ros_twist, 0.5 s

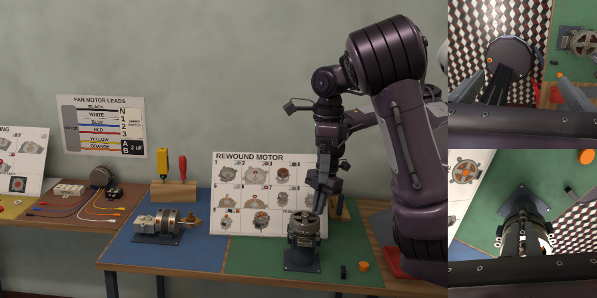R 439 -234 971, 5 17 -98, -95 30 0, 8. L 343 21 1227, 0 0 -100, 41 -91 0, 110. Base. Camera 20 895 1606, 54 -77 -35, -82 -57 0

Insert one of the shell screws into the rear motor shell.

right_twist: {linear: {x: 0.000, y: 0.000, z: -0.025}, angular: {x: 0.00, y: 0.00, z: 0.00}}
right_gripper: {position: 0.006}
left_twist: {linear: {x: 0.000, y: 0.000, z: 0.000}, angular: {x: 0.00, y: 0.00, z: 0.00}}
left_gripper: {position: 0.110}
cmd_vel: {linear: {x: 0.000, y: 0.000}, angular: {z: 0.000}}
